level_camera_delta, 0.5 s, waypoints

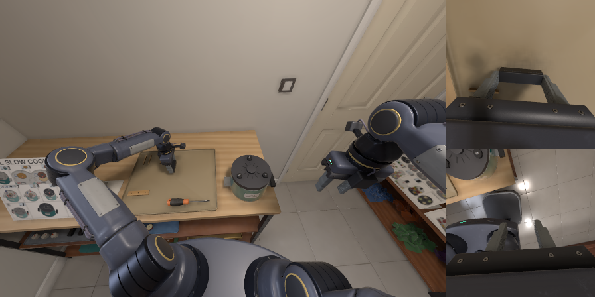R 295 371 197, 0 100 0, 99 0 -11, 48. L -286 682 500, 0 100 0, 7 0 -100, 75. Base. Camera 1592, 0 74 68, 100 0 0

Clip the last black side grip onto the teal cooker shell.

R501500500499500501500 L577430475500499500485 B500499500
